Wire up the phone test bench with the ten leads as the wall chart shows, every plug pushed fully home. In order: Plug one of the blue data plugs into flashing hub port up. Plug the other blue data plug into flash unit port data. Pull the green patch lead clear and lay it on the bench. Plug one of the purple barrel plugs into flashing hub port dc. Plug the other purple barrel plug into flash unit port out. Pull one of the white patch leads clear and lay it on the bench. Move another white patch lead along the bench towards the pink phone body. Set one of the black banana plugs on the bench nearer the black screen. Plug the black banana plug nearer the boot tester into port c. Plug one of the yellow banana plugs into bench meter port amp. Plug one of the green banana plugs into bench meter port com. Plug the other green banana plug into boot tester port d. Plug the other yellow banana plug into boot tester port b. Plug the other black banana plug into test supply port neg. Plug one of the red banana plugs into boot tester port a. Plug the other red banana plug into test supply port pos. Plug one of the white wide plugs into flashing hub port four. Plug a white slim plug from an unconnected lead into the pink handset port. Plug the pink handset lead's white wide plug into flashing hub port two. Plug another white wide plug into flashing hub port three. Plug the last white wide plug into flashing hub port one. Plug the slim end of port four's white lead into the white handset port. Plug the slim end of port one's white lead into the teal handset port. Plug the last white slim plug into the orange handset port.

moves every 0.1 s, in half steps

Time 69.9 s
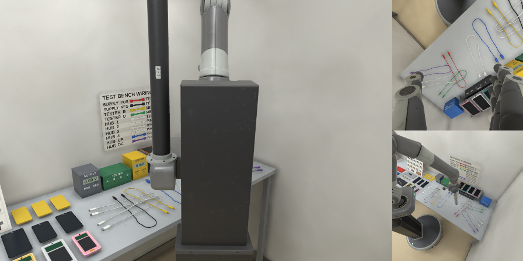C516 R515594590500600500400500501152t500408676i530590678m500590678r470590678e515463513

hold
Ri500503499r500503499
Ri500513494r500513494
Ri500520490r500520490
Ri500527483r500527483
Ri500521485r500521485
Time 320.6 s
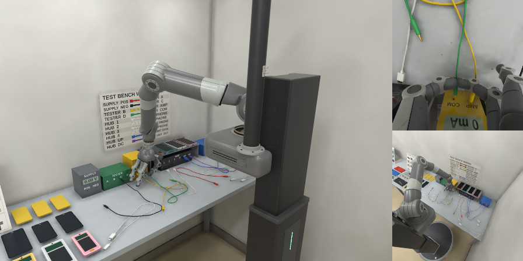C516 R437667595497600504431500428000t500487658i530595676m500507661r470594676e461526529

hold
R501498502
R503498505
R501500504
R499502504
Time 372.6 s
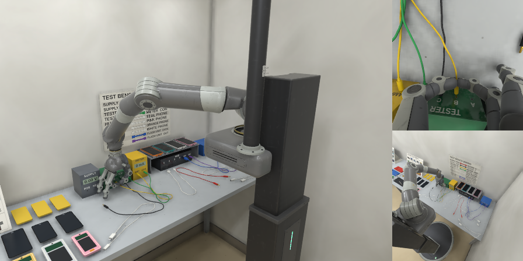C516 R403668568500600507431505428000t500487658i530596676m500507661r470595676e457539505

R493494502
R491490502
R489490501501500502500
hold
hold
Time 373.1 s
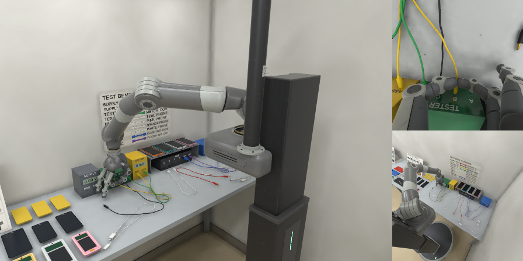C516 R402667568500600507430505428000t500487659i530596676m500507661r470595676e457539505

hold
R495498503503494505500
R492498506506490508500
R489496510506488508500
R487496511506488508500
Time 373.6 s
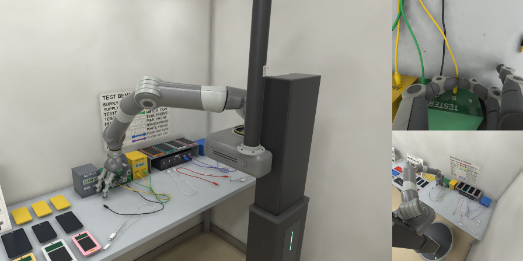C516 R402667569496599510435505424000t500487659i530596676m500507661r470595676e457538504

R484494512505492505500
R482494514
R482494514
R479492515
R479492517
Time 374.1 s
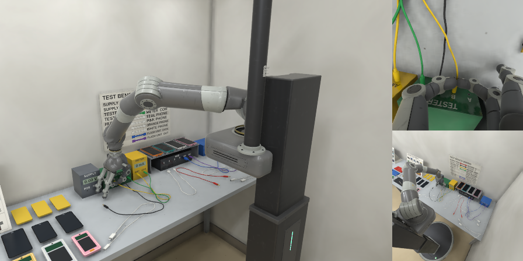C516 R401667569495599511437505423000t500486659i530596676m500507660r470595676e457539504

hold
hold
R488492507t500508494i500502499m500488492r500503499
R496492499t500500496i500514492m500499496r500514492
R499492498t500490500i500517490m500513499r500524485
Rt500487499i500522485m500518500r500521486
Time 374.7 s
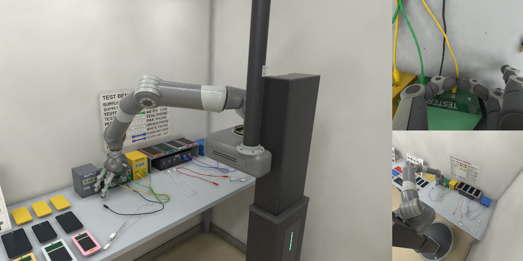C516 R401667569494599512437505423002t500484658i530607670m500509658r470608669e457537503

R501496498t500487500i500516489m500516502r500514490
R503498497t500492500i500512491m500508501r500509493
R509488490t500497500
R513476481t500500499
R513466464496500501500t500501500
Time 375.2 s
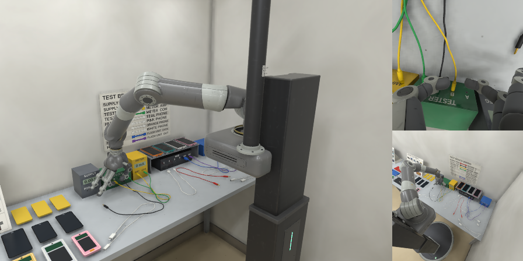C516 R402663566493599512437505422029t500472658i530624658m500525660r470625657e458533500

R514464446494498500500
R506472427489496501500
R496484410484496500500
R493496401481496501500
R491504399481496501500
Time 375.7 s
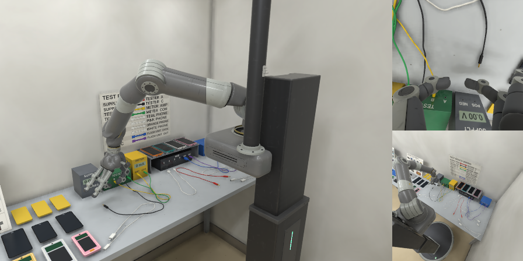C516 R403657545491600500440494421028t500473658i530624658m500525660r470625657e461523493

R493514407481496501500
R493524424483494502500
R495526449489496501500
R498522468
R500510484498500499500
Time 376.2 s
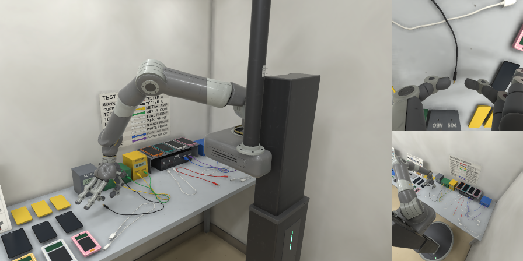C516 R401662527490599488442485420028t500473658i530624658m500525660r470625657e461524491

hold
R499500502
hold
R500502500500498500500t500504500m500496500
R502508501501492498500t500501499m500498499r500499501
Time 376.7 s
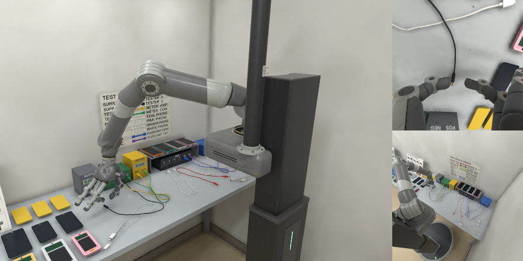C516 R401663525491599488443485419026t500474658i530624658m500524660r470625657e461524491

R502514501503482497500t500503499i500498502m500495498r500495504
R502524501507468496500t500499500i500501499m500499500r500499500
R500530500511460497500t500501500i500500499m500497500r500499501
R502534501511464497500t500502500i500502498m500500501r500503497
R500532500509472498500t500501500i500502498m500498500r500501499
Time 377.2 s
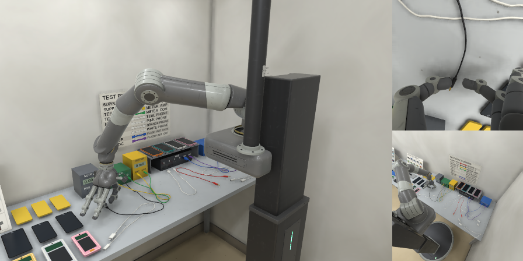C516 R401670525497600493468492406021t500476657i530621661m500520659r470623658e460532489

R500528500504484499500t500502501i500504496m500500501r500501499
R502522501t500501500i500503497m500498500r500500501
R500512500t500501500i500505496m500501500r500501499
Ri500503497m500501500
R500502500i500504496
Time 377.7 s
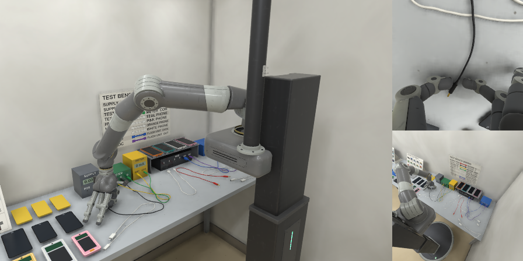C516 R401675525498600495474495403019t500478657i530623658m500520660r470624657e459536489

Rt500500501i500502498
Rt500503501m500496500
Rt500504501m500495500
R501502498m500495500
Rt500504500m500495500
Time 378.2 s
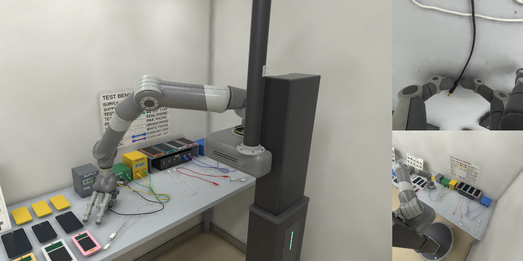C516 R401675526498600495474495403012t500481657i530625656m500516660r470625657e459536489

Rm500495500
Rt500503500m500495500
Rt500503500m500495500
Rt500504500m500495500
Rt500499500i500499501m500499499r500500501
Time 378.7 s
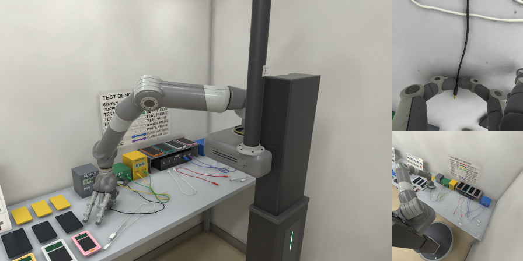C516 R401675525498600495474495403001t500485657i530625656m500509660r470625657e459536489

Rt500501499i500496503m500497498r500497503
Rt500501499i500493506m500497497r500494505
Rt500502499i500492506m500496498r500493506
Rt500501500i500492506m500498500r500492506
Ri500492506m500499500r500492506
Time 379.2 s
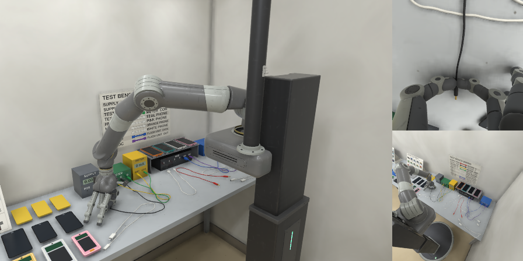C516 R401675525498600495474495404000t500485657i530616664m500507658r470618663e459536489

Rt500501500i500494504m500499500r500492506
Rt500502500i500494504r500493505
Ri500495503m500498500
R502494501i500494504m500497499r500495503
R502488501t500502499i500493504r500495503
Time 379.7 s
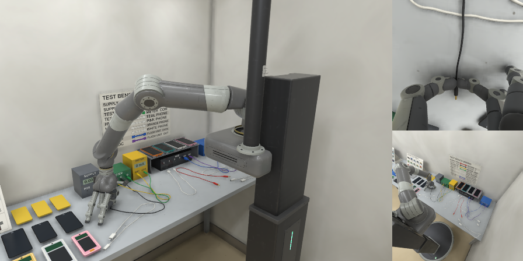C516 R402675525498600494474494404000t500486657i530609669m500507659r470609669e459535489

R500480500t500503499i500494504m500496498r500495503
R498472499t500502500i500497502m500498499r500496502
R499466502i500501500r500499501
R501468502i500502499m500497499r500501499
R500474500i500502498r500502499
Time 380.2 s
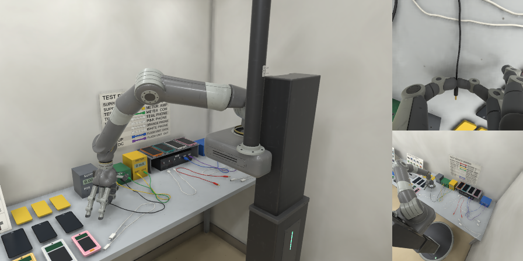C516 R401667525498600495474494404000t500487658i530605671m500507660r470605671e461530488

R501480498
hold
R500496500
hold
Rt500502499i500502500r500501499
R499500502500502500500t500503499i500501500m500496498
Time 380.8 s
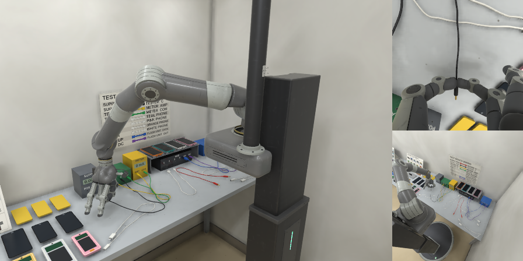C516 R401665525498600495474494404000t500486658i530607670m500507660r470606670e461528487

R495500511502508501500t500504498i500496503m500494497r500496502
R490498522502516501500i500494504r500493504
R485500533504532501500i500493504r500492504
R481502543506548502500r500493504
R478504544508552502500t500505498m500492496r500495502
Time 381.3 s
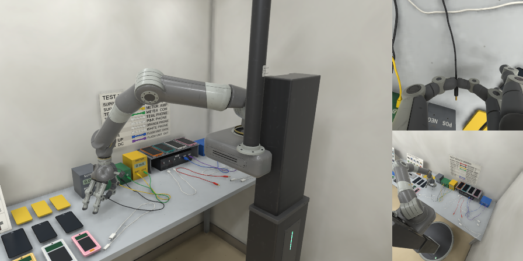C516 R399665531497600498456497410000t500487658i530601674m500507660r470600674e460531489

R476504543508548502500t500505497i500497501m500491495
R471508546506532502500t500506497i500497501m500490494r500498501
R466510551504514501500t500507496i500497501m500488493
R470514544i500497501m500490494r500499501
R475512531499502502500t500504498i500497501m500494496r500498501
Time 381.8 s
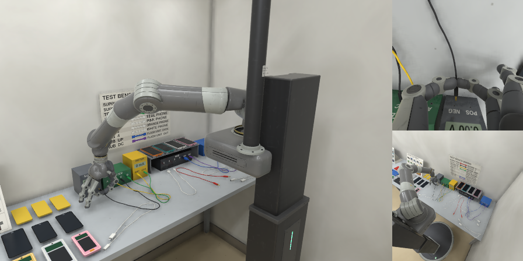C516 R390667545497600504431501428000t500487658i530596676m500506660r470595676e457541495

R486506515
Rm500493496r500499500
hold
hold
R494504509
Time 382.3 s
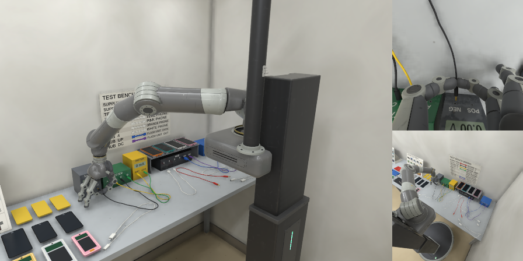C516 R388668547496600503430500428000t500487658i530594676m500506660r470594676e457543498

R490508516
R490508516
R492504508
R495500505
hold
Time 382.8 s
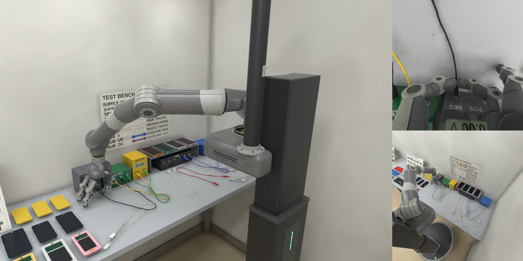C516 R386670550496600503430500428000t500487658i530594676m500506660r470594676e456546501

hold
R500500500
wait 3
R499498502
R497498503
R497500503
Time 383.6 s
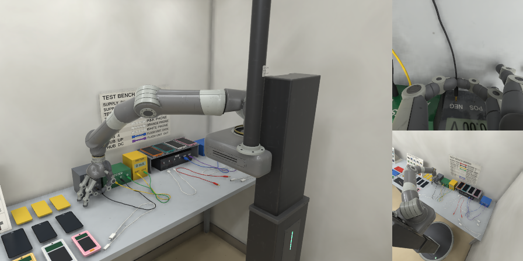C516 R386669551496600503430500428000t500487658i530594676m500506660r470594676e456546502

R497500503
R497498503
R495492503
R491486504t500506497i500501500m500492495r500501500
R489484503500498500500m500490494
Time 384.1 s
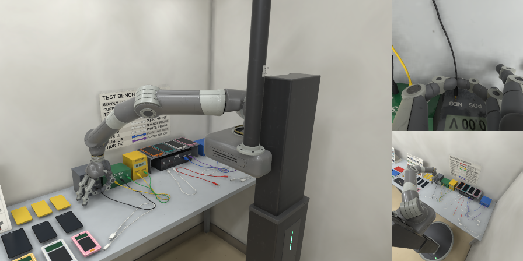C516 R385668551496600503430500428000t500487658i530594676m500506661r470594676e456546502

R491486504t500507496m500489493
R493490502t500509495m500487492
R496494501502500501500m500486491
R498496501t500510494m500485491
hold
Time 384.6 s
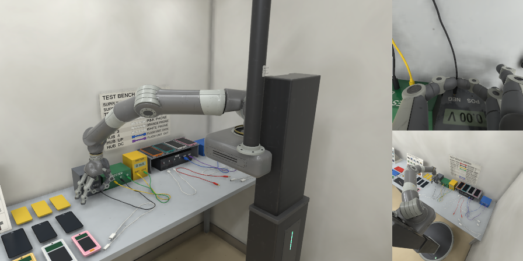C516 R383667551497600504431500428000t500487659i530595676m500506661r470595676e456546503

Rm500485490
R497498505503496503500
R494498509505490505500
R491498510506488508500
R491498512506490508500
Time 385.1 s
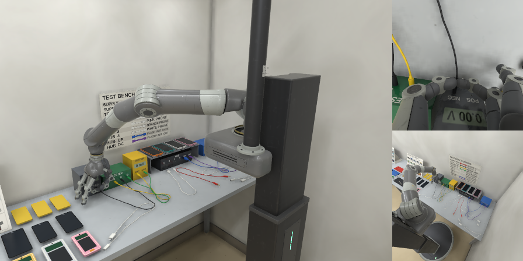C516 R383667552493600506435500424000t500487659i530595676m500506661r470595676e456546501

R491496512505494505500
R486492513
R483492516
R483492518
hold
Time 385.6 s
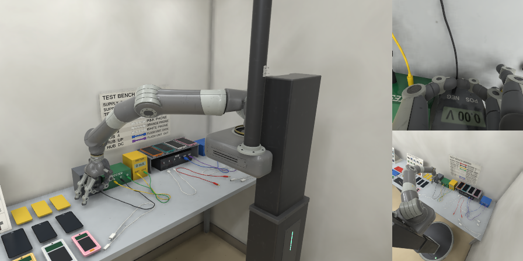C516 R382667552492599507437501422000t500487659i530595676m500506660r470595676e457546501

hold
R482492520
hold
R482490522
R479490524
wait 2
R491490512t500508494i500502499m500488492r500502499
R501490502t500500497i500514493m500500496r500514492
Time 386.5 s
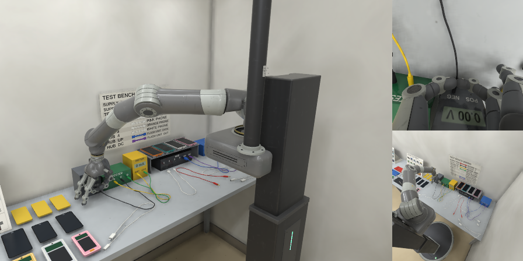C516 R382667552491599508437500422000t500487659i530596676m500506660r470596676e457545500

R502492501t500490499i500517491m500513499r500524485
R501492502t500486500i500520487m500518500r500521486
R502496501t500487501i500514490m500516501r500514490
R504498493t500493500i500512490m500508501r500509493
R512488487i500508493e504472491
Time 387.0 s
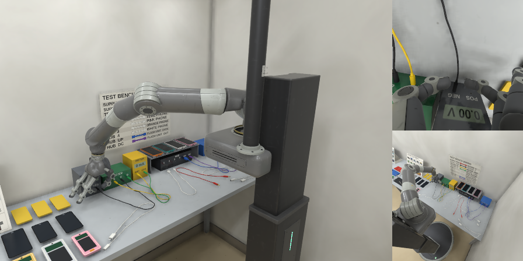C516 R383666552491599508437500422027t500473658i530621660m500524660r470623659e457543499

R526474488500504500500e507458481
R550468498500512500500i500502498
R574470509498522499500
R589478523498534499500
R596488535499544498500t500501500
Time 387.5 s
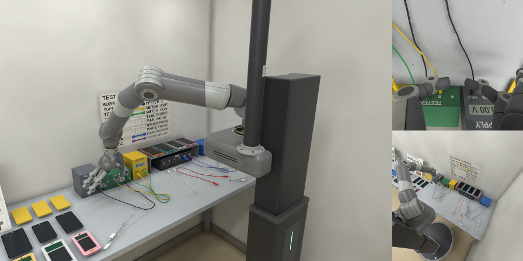C516 R402658554492599509422499437028t500473658i530625657m500524660r470624657e460529493

R597494540497546497500
R597494540497546497500
R599496540496548499500
R597496540498546499500
R597496540499546498500
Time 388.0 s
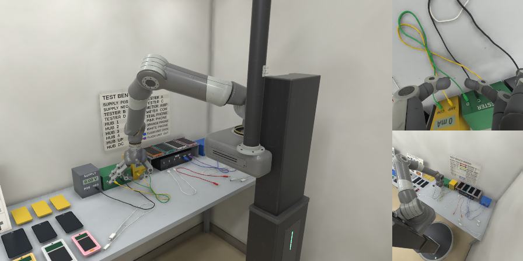C516 R426657564496600509403498474027t500473658i530625657m500524660r470624657e462519496

R597498540498546499500
R597498542498546499500
R599500540496546499500
R597500540498546499500
R597500540498546499500
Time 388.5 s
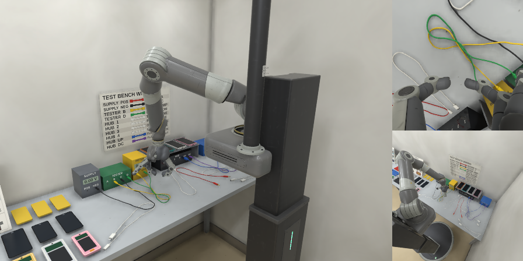C516 R454657575499600508402498519027t500473658i530625657m500524660r470624657e464513506

R597498540498546501500
R597498540498546501500e506492555
R599500540498546501500e506496555
R597500540499546502500
R597500540499546502500
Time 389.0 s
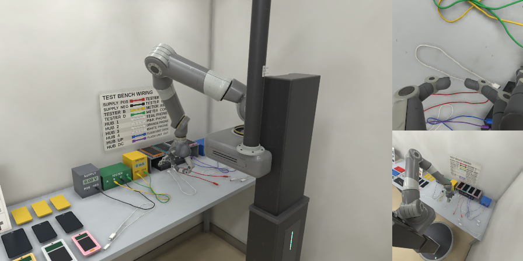C516 R484657587500600506423496564027t500473658i530625657m500524660r470624657e466510523

R599500540498546501500
R599500540498546501500e516506572
R597502540499546502500
R598506538500546500500
R597510540500546500500e529514580
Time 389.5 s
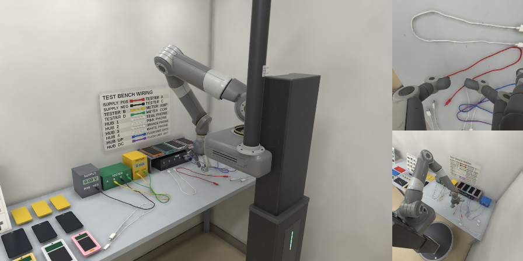C516 R512658598500600505460496591027t500473658i530625657m500524660r470624657e472511544

R597514540501546502500e533522581
R593516539501546502500e539524582
R588516535501540502500e540522576
R579516531499532502500e540522568
R560512524500522500500e533518550
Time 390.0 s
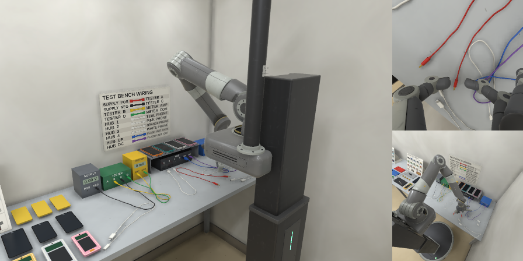C516 R536662608500600505497495600027t500473658i530625657m500524660r470624657e483517566

R541506517502512499500e518514527
R518502509
R504500501500500500500
R500500500
hold
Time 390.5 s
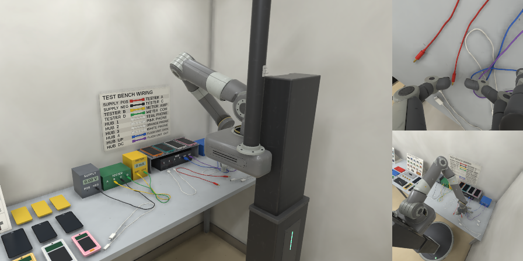C516 R540663609500600505500495600027t500473658i530625657m500524660r470624657e486519570

R500502500t500504500m500496500
R501512498t500501499i500499501m500498499
R499526496500502500500t500503499i500495504m500495498r500495504
R499540496t500499500i500501500m500499500r500501500
R501548496500502500500t500501500i500500501m500498500r500500501
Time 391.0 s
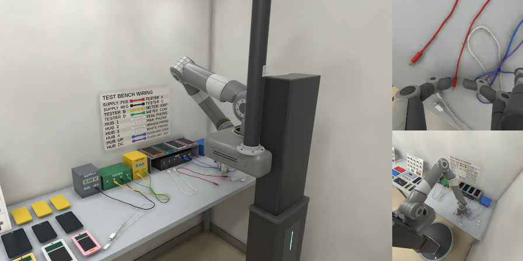C516 R540670609500600505501495600022t500475657i530624658m500521659r470623658e486523572

R501542498t500502500i500502498m500499501r500503498e497538512
R501530498t500501500i500499500m500499500r500500499e493530504
R499516498t500503499i500498501m500496498r500498502e499516504
Rt500501500i500504497m500499500r500501499e498504499
Rt500502500i500504496m500497499r500498502
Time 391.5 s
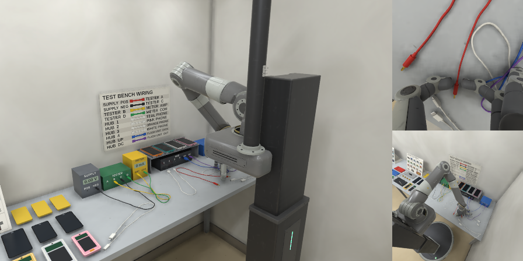C516 R540675608500600505501495600017t500478657i530619662m500518659r470624658e486529574

Rt500503499i500500499m500495498r500494505
Rt500503501i500505495m500498501r500502498
Rt500504501m500498502
R500500500m500498502r500507494
Rt500504501m500496501
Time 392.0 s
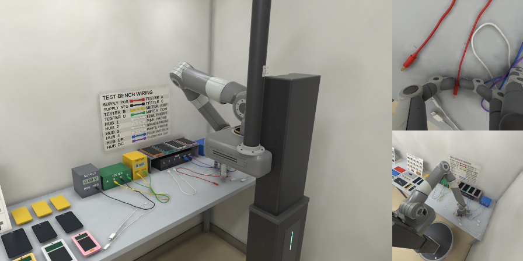C516 R540675608500600505501495600008t500482657i530619662m500514660r470622659e485529574

Rt500504501m500495500
Rt500504501m500495500
Rt500504501m500495500
Rt500499500m500499499
Rt500501499i500504496m500496498r500499501
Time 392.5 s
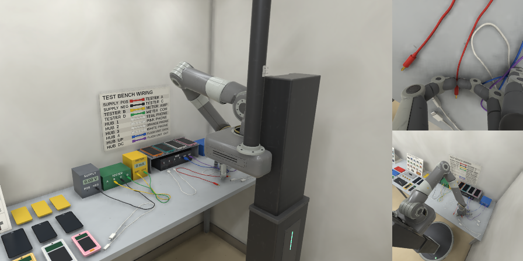C516 R540675608500600505501495600000t500486657i530619662m500509660r470625657e485529574

Rt500503498i500501500m500493496r500495504
Rt500505498i500496503m500492496r500491508
Rt500503499i500495504m500496498
Ri500493505r500492506
hold
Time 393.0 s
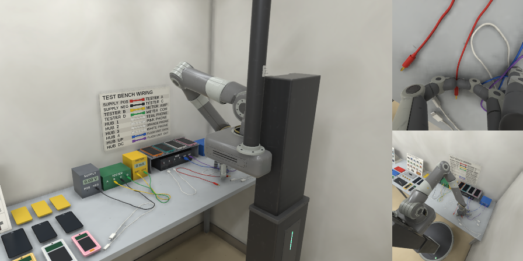C516 R540675608500600505501495600000t500486657i530616665m500507659r470615665e485529574

R500502500i500497502
Ri500496503r500497502
hold
R501496498i500497502
R501488498i500498501
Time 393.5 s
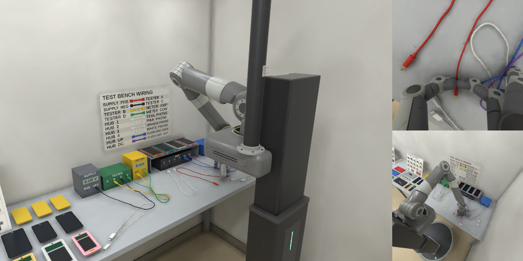C516 R540674608500600506501494600000t500487657i530612667m500507659r470611668e485529574

R500478500m500496498r500498501
R500472500i500496503r500497502
R500468500t500501500i500495503m500497499
R500468500i500497502r500498501
R499474502r500500499
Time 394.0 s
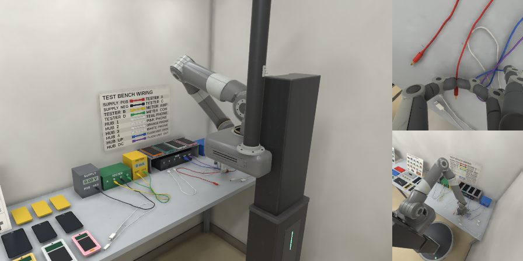C516 R540666608500600505501495600000t500486657i530608670m500507660r470607670e486522572

R500482500t500502499i500499500r500500499
R500490500
hold
hold
R497484495500498500500t500503499m500496498r500500501e493490488
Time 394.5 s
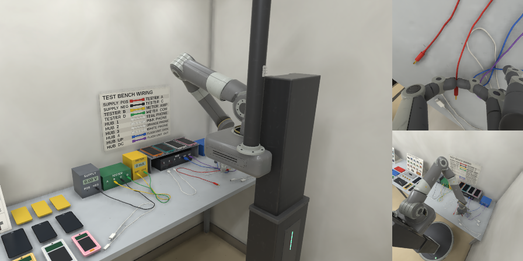C516 R540664608500600505501495600000t500487657i530606670m500507660r470607669e486519571

R492464490500494500500i500496502m500495497r500496503e490472475
R485438486500488500500t500504498i500493504r500492504e492450461
R482418481498480499500i500493504m500494497r500493504e492432444
R479404476499474498500i500493503r500493503e494422428
R478396474499470498500t500505498i500495502m500492496r500495503e499416417
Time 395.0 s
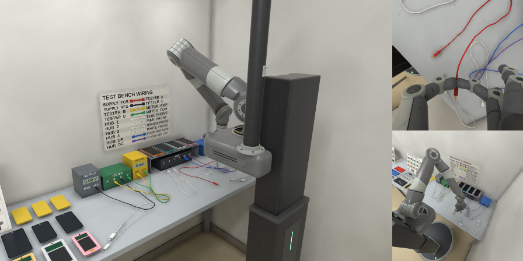C516 R535643603500600505483495598000t500487658i530597675m500507660r470598674e484504558

R474390473498468499500t500506497i500497502m500491495r500496502e505416410
R474390473496468499500t500507497m500490494r500497501e508422405
R476390473497468497500t500508496i500499501m500488493e515428401
R476392473497468497500t500508495m500487492e523434396
R476394473499468498500t500508495i500499500e527442397
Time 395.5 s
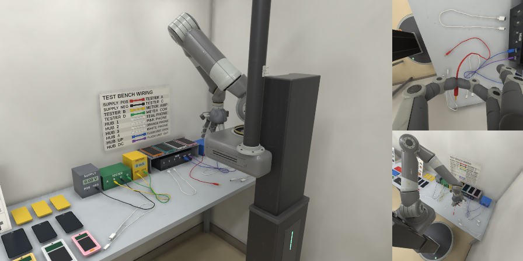C516 R528612595499600504454496589000t500488658i530596676m500507660r470595676e488482530

R476398473499468498500e530450400
R466412471497470497500e539456407
R457428466497474497500e532470409
R443446458499474498500e510494407
R423468447499470498500
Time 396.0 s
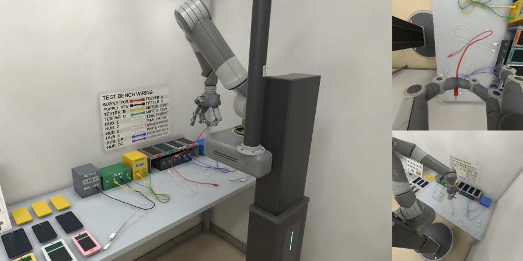C516 R516592585500600503432498573000t500488658i530595676m500507660r470595676e496472503

R409488437499468498500
R405502436499468498500
R403510436498468499500
R401510435498466499500e516504444
R401510435498466499500e519504451
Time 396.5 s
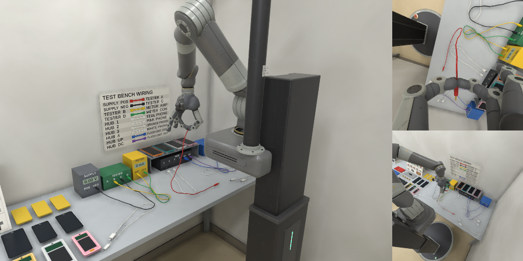C516 R492593569502600503414500551000t500488658i530595676m500507660r470595676e498475481

R404510434498468499500e513508456
R404510434498468499500e508510461
R401510435500468500500e505510466
R403514436500468500500e501514473
R406520439498468499500e493518478
